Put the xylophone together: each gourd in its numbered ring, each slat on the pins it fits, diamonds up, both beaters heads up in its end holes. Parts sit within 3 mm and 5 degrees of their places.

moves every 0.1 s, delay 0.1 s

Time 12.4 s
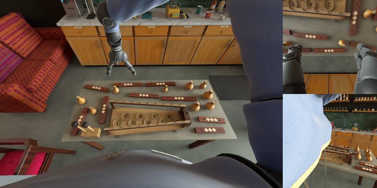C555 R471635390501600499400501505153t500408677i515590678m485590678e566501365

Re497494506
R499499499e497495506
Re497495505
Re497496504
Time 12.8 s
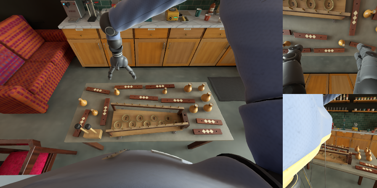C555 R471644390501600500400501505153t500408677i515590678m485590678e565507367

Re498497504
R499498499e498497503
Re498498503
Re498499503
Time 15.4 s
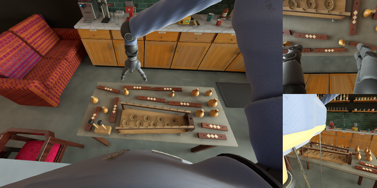C555 R495654397500600500401500515153t500408677i515590678m485590678e584512367

R541499510500504499500 B489513523
R542499509500505500500 B489513524
R544498508500505500500e535500491 B489513525
R545499507500505499500e533498490 B489513525
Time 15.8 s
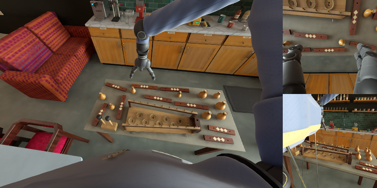C555 R512654402500600500402500521153t500408677i515590678m485590678e599512364

R544499506500505499500e532500490 B489513525
R544499506500505500500e532502489 B489513525
R544498505500505500500e532502488 B489513525
R543498504500505499500e532501487 B489513524
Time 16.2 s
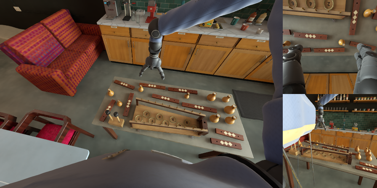C555 R529655404500600500404501527153t500408677i515590678m485590678e611511360

R542498503500505499500e531502487 B489512523
R540499502500504500500e528502487 B490512522
R538499501500504500500e526502487 B490511521
R535499501500504499500e523501488 B491511520
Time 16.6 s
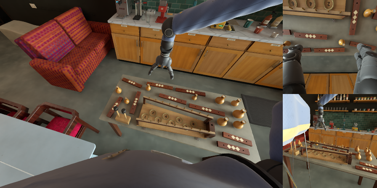C555 R547654406500600500406500534153t500408677i515590678m485590678e624511354

R532499500500504499500 B492510518
R528498500500503500500 B493509516
R526499500500503500500 B493508515
R523498499 B494507513
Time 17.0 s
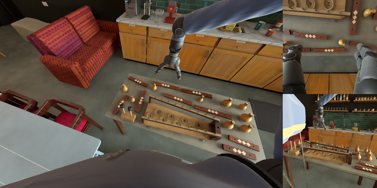C555 R562654407500600499408500539153t500408677i515590678m485590678e635511348

R519498498500502499500e511500493 B495506511
R514499499e508500495 B496505509
R510499499500502500500e505501497 B497503506
R506499499e504502498 B498502504
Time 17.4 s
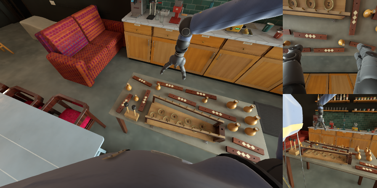C555 R570655407501600499409501541153t500408677i515590678m485590678e639511345

Re502502499
hold
hold
hold
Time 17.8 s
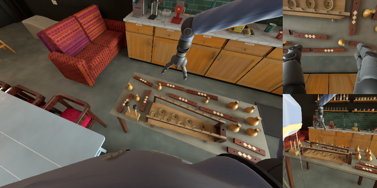C555 R571654407500600499409501542153t500408677i515590678m485590678e640511344

R506500495t500507500i500493500m500493500e511512496
R516502491t500512500i500488500m500488500e524523490
R531506486t500511500i500489500m500489500e539535481
R542508482t500509499i500490499m500490499
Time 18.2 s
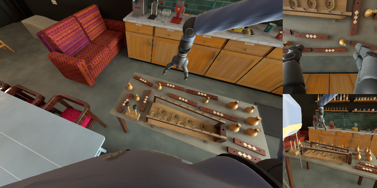C555 R574655405500600499409501542146t500415677i515583679m485583679e645514342

R549510478t500507500i500489500m500489500
R550509478500499500500t500506500i500489500m500489500e541523466
R550510477500499499500t500506500i500488500m500488500e542526463
R551511477t500507500i500489500m500489500e537519463
